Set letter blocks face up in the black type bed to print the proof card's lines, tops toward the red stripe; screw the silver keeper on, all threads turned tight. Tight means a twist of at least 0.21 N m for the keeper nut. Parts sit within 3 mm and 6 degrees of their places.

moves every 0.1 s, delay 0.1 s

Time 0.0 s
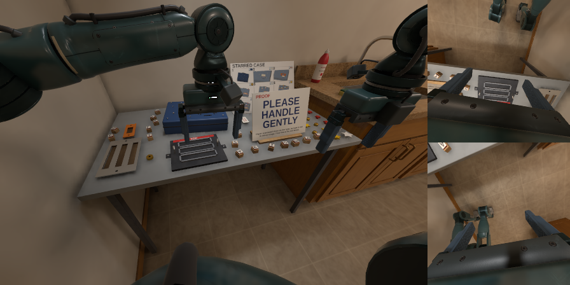C539 R575557317500600500598500517110e626510262 L498558326500600500402500482110e431512295

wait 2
R501500500
R502500499500501500500
R503500499500502501500
R505500499500502501500e502502495
R506500498500502501500e502501493
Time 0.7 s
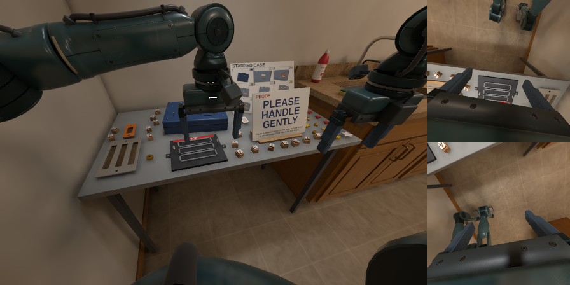C539 R576557316500600500599500516110e626511262 L498558326500600500402500482110e431512295

R507499498501503501500e503503492
R508500497501503501500e504505491
R508501497500504502500e504506492
R508501497500504502500e504507492
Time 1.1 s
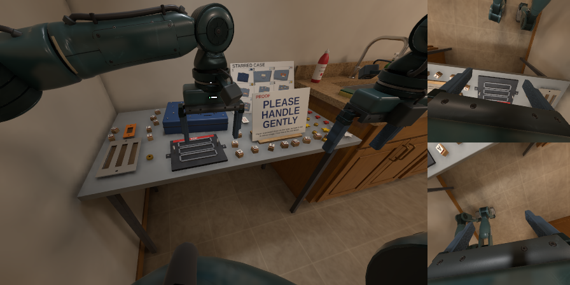C539 R579557316498600501599502512110e628512258 L498558326500600500402500482110e431512295

R509501497500504502500e504508492
R509502496500504502500e505510491
R508503496500504503500e505511492
R507504496500503504500e505513492
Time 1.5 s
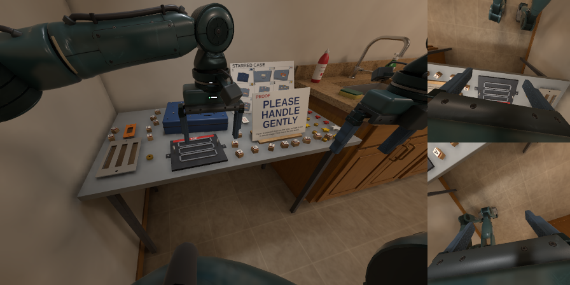C539 R583557314494600501600506506110e630516254 L498558326500600500402500482110e431512295

R506504497500503504500e505514493
R505504497500503504500e504514494
R503505497499503504500e504515496
R501506497499502504500e504517498
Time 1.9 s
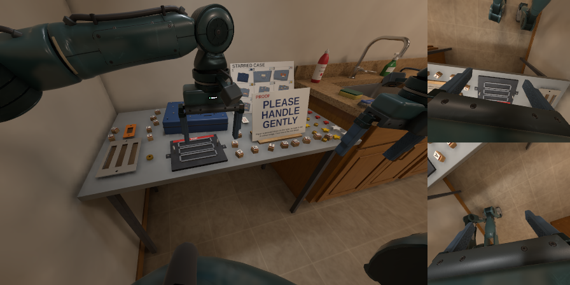C539 R585559313488599502599512501110e632522251 L498558326500600500402500482110e431513295

R500506498499501504500e503517501
R498506499499500504500e503516501
R497506500499500503500e502515504
R495505500499499503500e502516506
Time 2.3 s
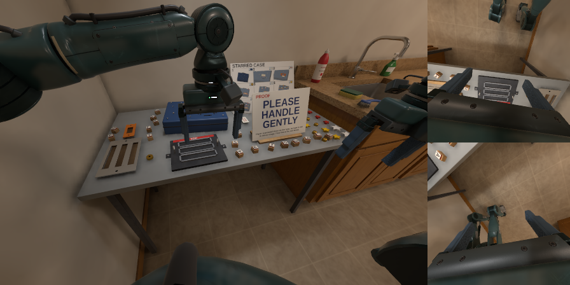C539 R585562312482598500598518499110e634529251 L498558326500600500402500482110e431512295

R494505501499498503500e502515506
R492504502500498503500e500512510
R492503502500497502500e501512510
R491502502499497501500e499509512
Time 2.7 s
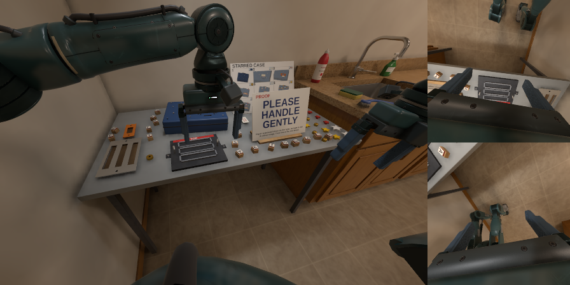C539 R583564312477597499597523501110e634535254 L498558326500600500402500482110e431512295

R491501503499497500500e499506513
R491500503500496500500e498504513
R491499503500496499500
R492499503500496498500
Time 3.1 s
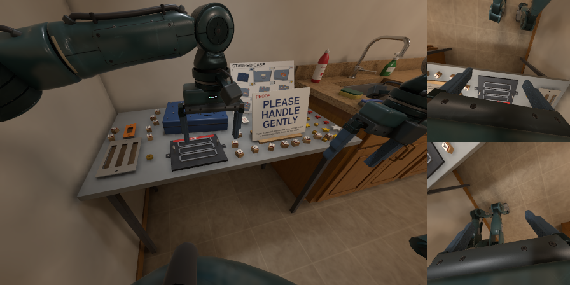C539 R579564313477597497597523506110e633538259 L498558326500600500402500482110e431512295

R493498503500496498500e497499512
R493497503501496497500e496499513
R494497503501497497500e497493510 Le500499499
R496496503500497496500e497492508
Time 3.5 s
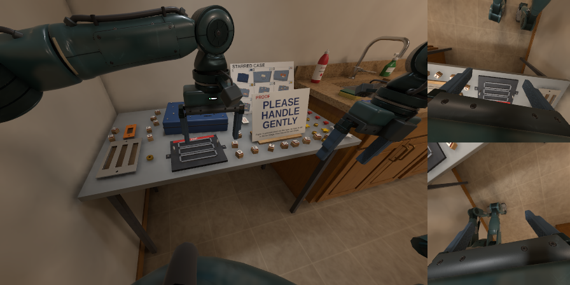C539 R575564315480598496597520512110e632540265 L498559326500600500402500482110e431513295

R497494503501497495500e497488508 Le500499499
R497494502501498495500e496489508
R498494502501498495500e496489507
R500494502501498495500e497490506
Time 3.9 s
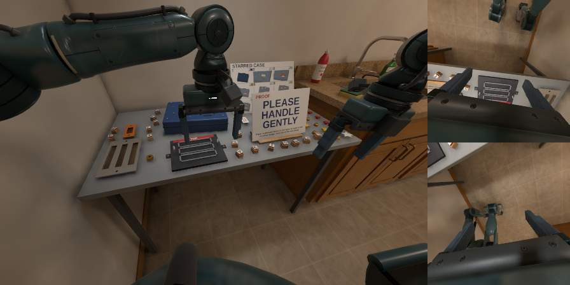C539 R574562316486599497598514516110e631536268 L498558326500600500402500482110e431512295

R501495501501499495500e498492504
R501495501501500496500e498492503
R501495501501500496500e499492501
R501496501501500496500e498492502
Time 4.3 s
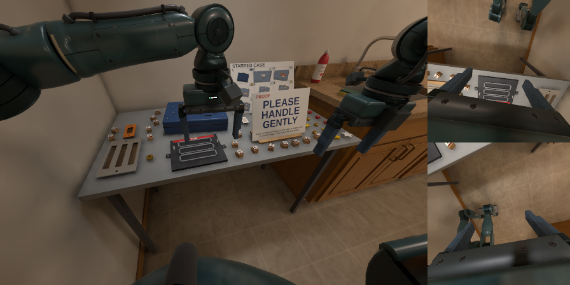C539 R574559316493600498598507517110e630532270 L498558326500600500402500482110e431512295

R501496501501500497500e499494501
R502497500500500498500e499494500
R502497500500500498500
R501498500501500498500
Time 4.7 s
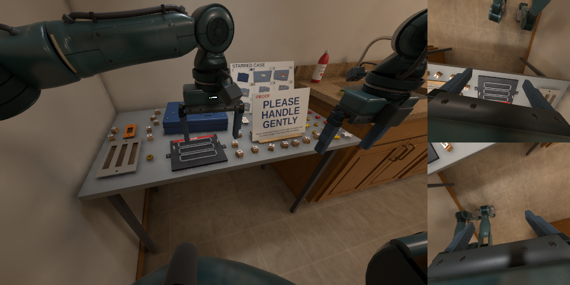C539 R575558317498600499598502517110e629529271 L498558326500600500402500482110e431512295

R501498500
hold
hold
hold
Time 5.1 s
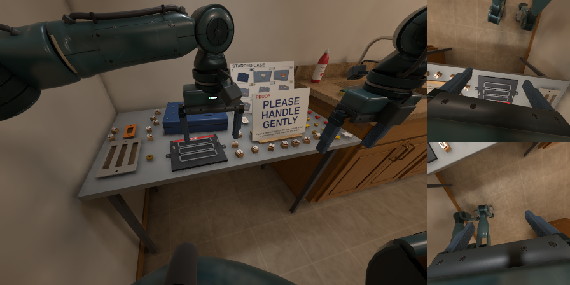C539 R575557317500600500598500517110e629528271 L498558326500600500402500482110e431512295

B503499501
B510495502
B519489504
B529483506
B538479507
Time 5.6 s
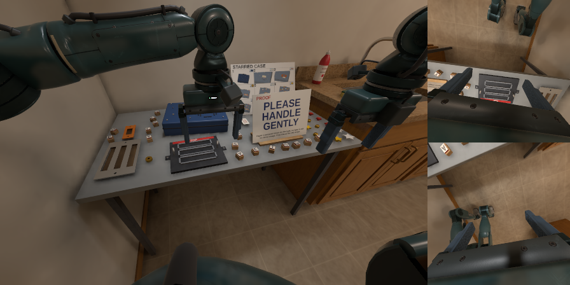C539 R575557317500600500598500517110e630528273 L498558326500600501402500482110e432512297

B545476509
B551473510
B555470511
R500501501 B557469512
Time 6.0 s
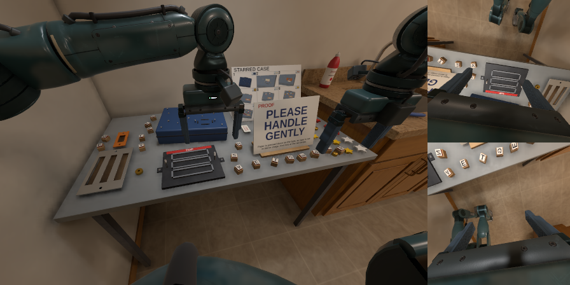C539 R575557317500600500598500517110e629528271 L498558326500600500402500482110e431512295

B558469512
B557469511
B554470511
B549473510
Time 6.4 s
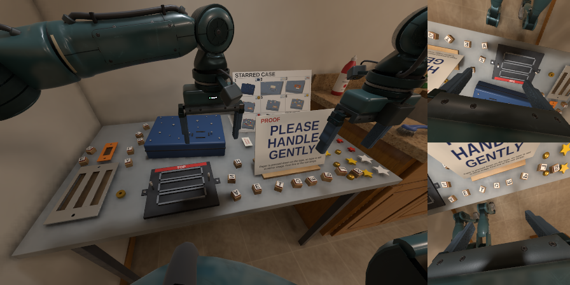C539 R575557317500600500598500517110e630528274 L498558326500600500402500482110e432512297

B544476509
B537480508
B529484506
B519489504
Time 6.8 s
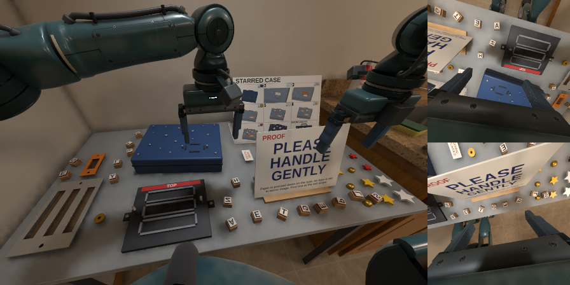C539 R575557317500600500598500517110e629528272 L498558326500600500402500482110e431512296

B510495502
hold
hold
hold
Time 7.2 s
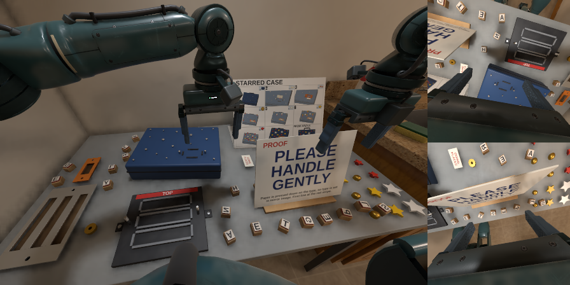C539 R575557317500600500598500517110e629528271 L498558326500600500402500482110e431512295

hold
hold
hold
L498501500
L486504502
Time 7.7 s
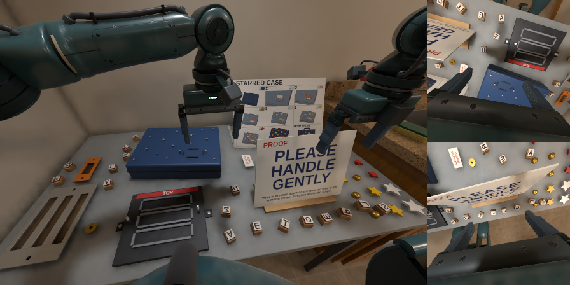C539 R575557317500600500598500517110e629528271 L498558326500600500402500482110e431512295

L471508504
L454512505
L443515506
L438516507e451511483
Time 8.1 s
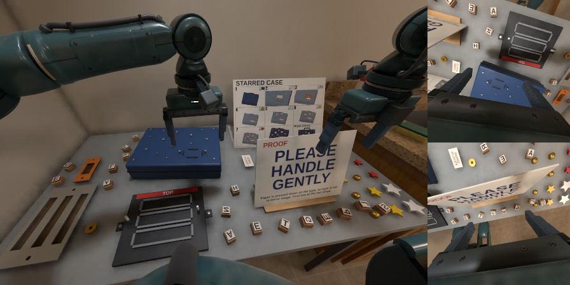C539 R575557317500600500598500517110e629528271 L486561328500600500402500482110e420515293

L437517507e453511479
L436517507500500500500e456513477
L436517507e460515476
L437516508e465514475
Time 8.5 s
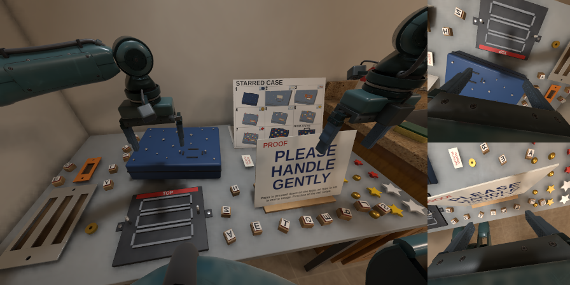C539 R575557317500600500598500517110e629528271 L459569330500600500402500482110e400520284

L437517508e469512474
L438516508
L441516507
L448514506
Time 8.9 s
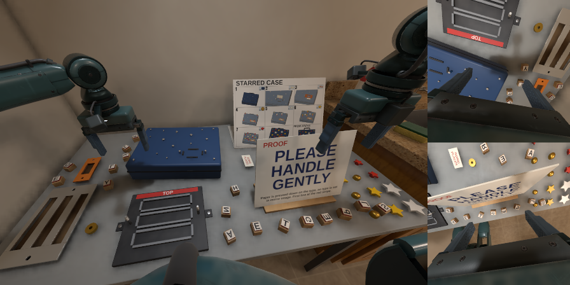C539 R575557317500600500598500517110e629528271 L431576333500600500402500483110e386526273

L457511505
L470508503
L481505502
L491502502
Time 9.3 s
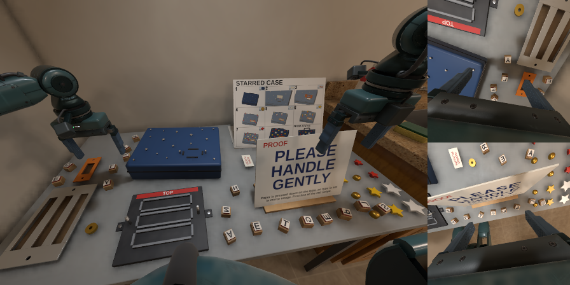C539 R575557317500600500598500517110e629528271 L411582334500600500402500483110e380531266

hold
L500500500
hold
hold
hold
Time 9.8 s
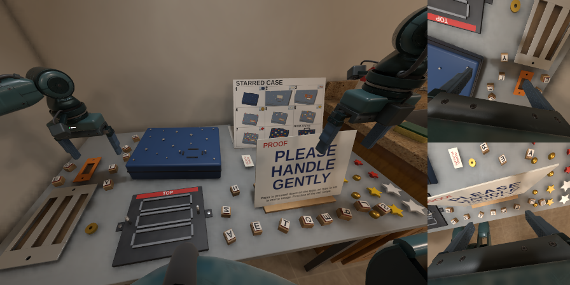C539 R575557317500600500598500517110e629528271 L409582335500600500402500483110e380531266

R500509502500511500460
R500519504500524500460
R503526503500537500460
R505528499500547500460
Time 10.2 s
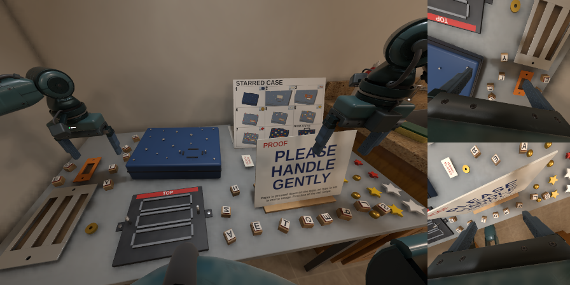C539 R575564318500600500599500484091e630531270 L409582334500600500402500482110e380531266

R508526496500551500460
R509523494500552500461
R510521492500553500500
R510519491500553500500
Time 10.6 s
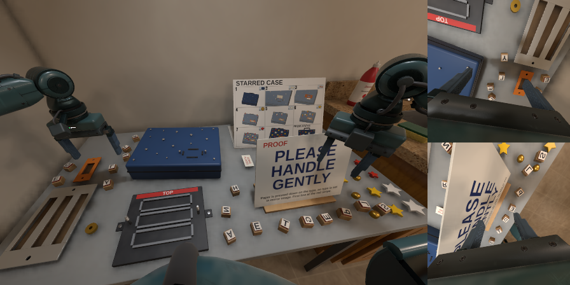C539 R579575315500600500559500419055e632537265 L409582335500600500402500482110e380531266

R511517490500553500500
R511516489500552500500
R511515488500552500500e503517482 Le500500501
R512514488500553500500e502518481
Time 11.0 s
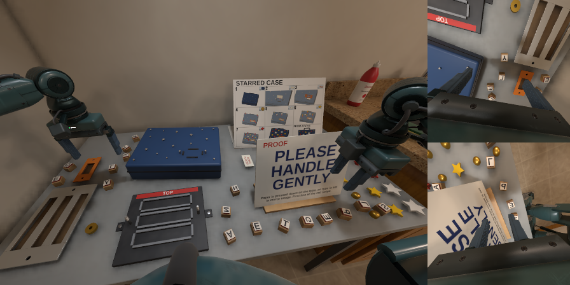C539 R584582311500600500484500401043e634544257 L409582335500600500402500482110e380531266

R512515489500553500500e501518481
R512516488499553500500
R513517489500553500500
R514518489500552500500
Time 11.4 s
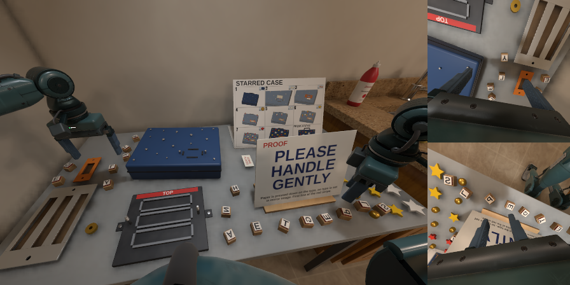C539 R589588307500600500424500435043e634549250 L409582335500600500402500482110e380531266

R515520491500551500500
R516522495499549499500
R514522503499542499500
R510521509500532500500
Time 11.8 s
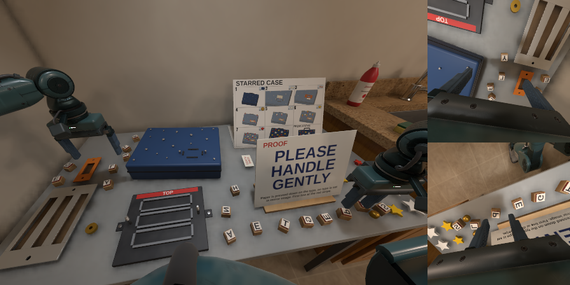C539 R595597304500600499400500504043e634553241 L409582335500600500402500482110e380531266

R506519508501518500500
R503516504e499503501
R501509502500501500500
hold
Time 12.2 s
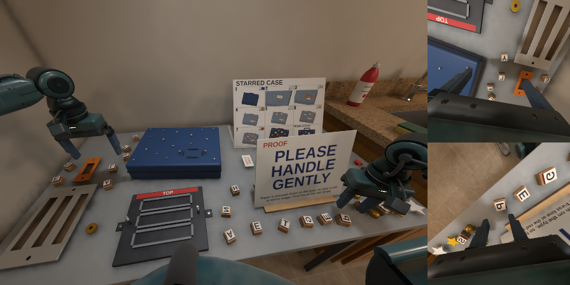C539 R597605307500600500404500527043e634553241 L409582335500600500402500482110e380531266

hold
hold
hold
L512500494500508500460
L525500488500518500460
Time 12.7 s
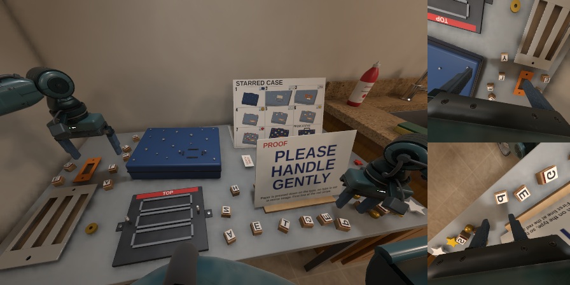C539 R597605307500600500404500527043e634553241 L411582334500600500401500487108e380531266

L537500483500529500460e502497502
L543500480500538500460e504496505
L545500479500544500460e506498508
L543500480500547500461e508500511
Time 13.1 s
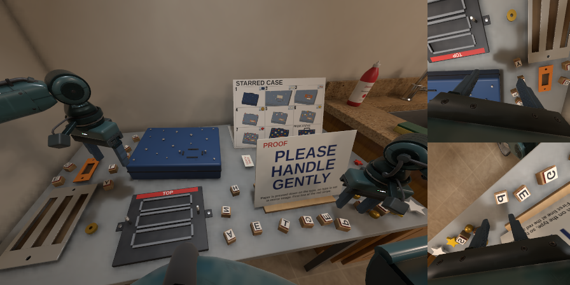C539 R597605307500600500404500527043e634553241 L427582327500600500405500532077e381530267

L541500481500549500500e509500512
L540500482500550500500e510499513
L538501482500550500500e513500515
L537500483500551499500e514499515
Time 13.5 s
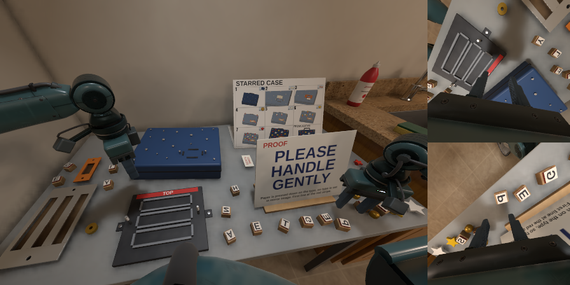C539 R597605307500600500404500527043e634553241 L447582318499600501460499592042e386530274

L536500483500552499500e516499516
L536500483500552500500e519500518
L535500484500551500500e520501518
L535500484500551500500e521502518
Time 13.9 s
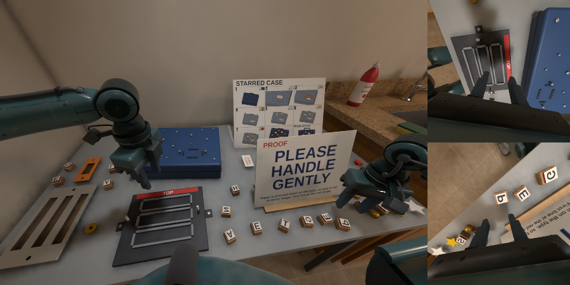C539 R597605307500600500404500527043e634553241 L461582312500600500528500596042e392529280

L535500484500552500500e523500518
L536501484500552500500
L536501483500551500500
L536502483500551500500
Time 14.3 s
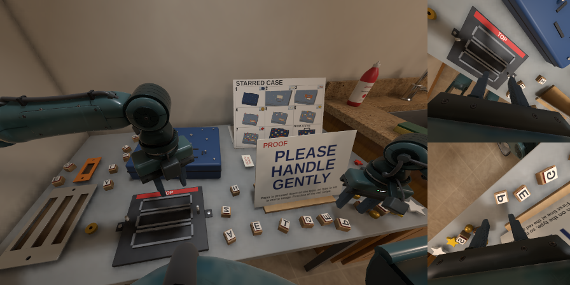C539 R597605307500600500404500527043e634553241 L479582304500600500592500540042e405530290

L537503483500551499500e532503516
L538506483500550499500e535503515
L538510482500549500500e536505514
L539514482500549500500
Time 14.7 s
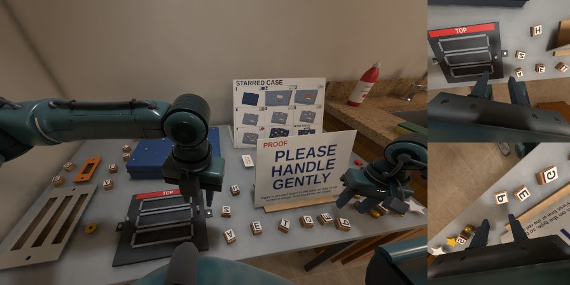C539 R597604307500600500404500527043e634553241 L493584298500600500597500474042e416531296

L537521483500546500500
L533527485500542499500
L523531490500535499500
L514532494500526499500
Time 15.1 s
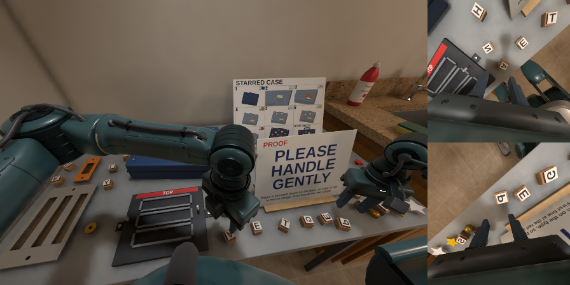C539 R597604307500600500404500527043e634553241 L509594291500600500559500420042e433537301

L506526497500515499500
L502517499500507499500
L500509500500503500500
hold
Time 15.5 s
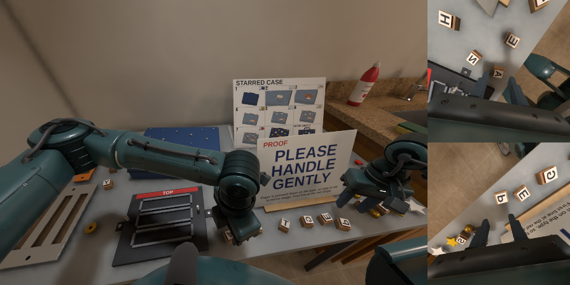C539 R597604307500600500404500527043e634553241 L511604290500600500541500409042e437544301

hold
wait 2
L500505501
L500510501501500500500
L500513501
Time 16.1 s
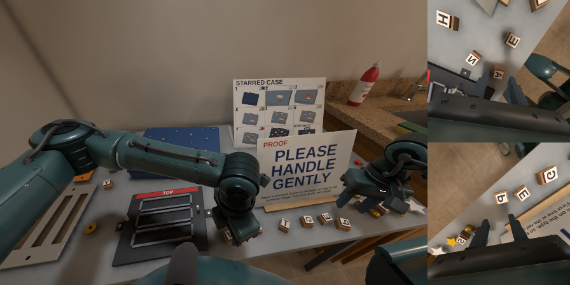C539 R597604307500600500404500527043e634553241 L511605290500600500541500409042e437544301

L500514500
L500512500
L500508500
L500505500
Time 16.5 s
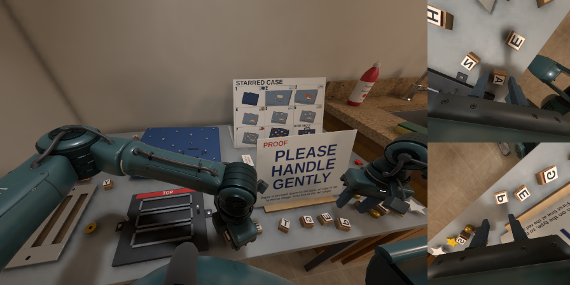C539 R597604307500600500404500527043e634553241 L511611290500600501541501409042e438547301

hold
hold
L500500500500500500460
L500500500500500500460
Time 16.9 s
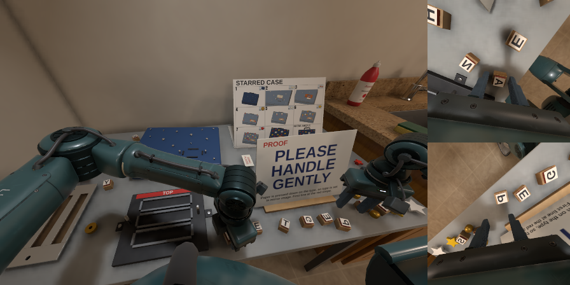C539 R597604307500600500404500527043e634553241 L511612290500600501541501409041e438548301

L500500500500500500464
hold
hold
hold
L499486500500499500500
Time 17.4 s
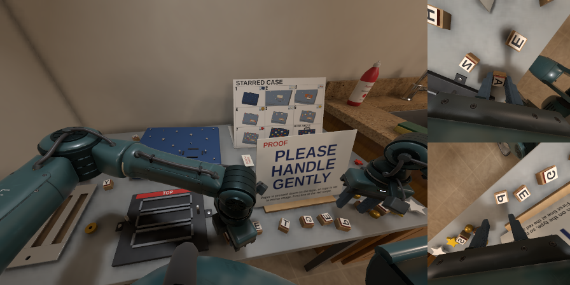C539 R597604307500600500404500527043e634553241 L511612290500600501541501409027e438548301

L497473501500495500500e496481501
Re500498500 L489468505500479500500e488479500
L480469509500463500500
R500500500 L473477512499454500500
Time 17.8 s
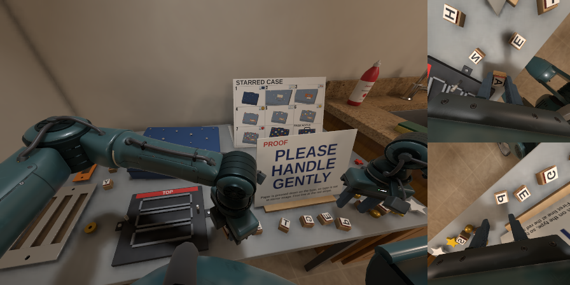C539 R597604307499600500404499527043e634553241 L509602291500600501554501416027e435542301

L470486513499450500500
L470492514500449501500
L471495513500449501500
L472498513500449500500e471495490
